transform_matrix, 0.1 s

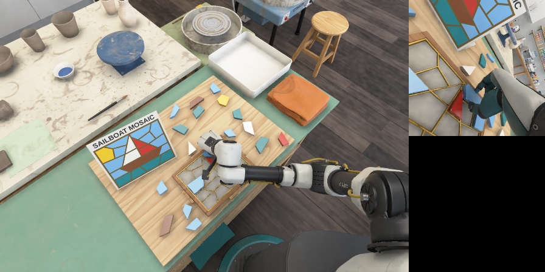R 375 -457 46, -14 -25 -96, 83 -55 2, 14, tips 15 25 124, 15 63 125, 7 45 63, -10 43 56, -22 42 51. Base. Camera 330 -31 924, 8 -48 -87, -99 -13 -1
matrix: 0.535 0.834 -0.139 0.375 0.796 -0.552 -0.247 -0.457 -0.283 0.021 -0.959 0.046; gripper: 0.014; thumb: 0.015 0.025 0.124; index: 0.015 0.063 0.125; middle: 0.007 0.045 0.063; ring: -0.010 0.043 0.056; little: -0.022 0.042 0.051
base: 0.000 0.000 0.000

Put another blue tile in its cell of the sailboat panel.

matrix: 0.541 0.829 -0.143 0.375 0.790 -0.559 -0.253 -0.457 -0.290 0.023 -0.957 0.044; gripper: 0.012; thumb: 0.015 0.024 0.124; index: 0.015 0.064 0.125; middle: 0.007 0.044 0.064; little: -0.021 0.042 0.051
